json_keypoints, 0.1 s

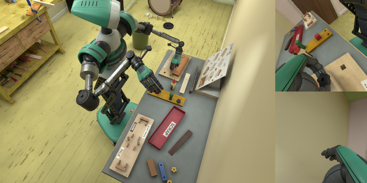R 478 -298 610, 81 -14 -57, 32 -71 63, 96, tips 15 -12 123, 21 106 124, 4 106 125, -13 107 122, -28 104 102. L 410 361 88, 0 0 -100, 0 100 0, 26, tips 20 -26 124, 23 -68 125, 6 -66 125, -10 -43 56, -22 -42 51. Base. Camera 627 -888 1375, -25 54 -81, 91 42 0
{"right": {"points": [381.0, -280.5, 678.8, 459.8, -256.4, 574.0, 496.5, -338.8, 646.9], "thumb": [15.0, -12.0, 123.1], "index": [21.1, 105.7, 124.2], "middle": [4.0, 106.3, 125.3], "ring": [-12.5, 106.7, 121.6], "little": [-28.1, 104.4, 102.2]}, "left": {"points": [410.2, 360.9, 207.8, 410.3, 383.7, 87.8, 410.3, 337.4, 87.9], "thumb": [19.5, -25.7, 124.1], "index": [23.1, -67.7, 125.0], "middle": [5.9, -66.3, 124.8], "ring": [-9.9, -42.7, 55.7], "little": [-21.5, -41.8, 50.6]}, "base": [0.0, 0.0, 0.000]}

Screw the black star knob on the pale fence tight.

{"right": {"points": [382.2, -280.0, 678.6, 460.9, -255.9, 573.7, 497.7, -338.3, 646.6]}, "left": {"points": [409.2, 360.4, 203.5, 410.1, 377.0, 83.6, 407.9, 345.2, 83.4], "thumb": [11.5, -53.6, 114.1], "index": [21.7, -54.5, 121.1], "middle": [6.2, -55.3, 120.8], "ring": [-10.0, -42.9, 55.6], "little": [-21.1, -41.8, 50.5]}, "base": [0.1, -0.1, 0.000]}
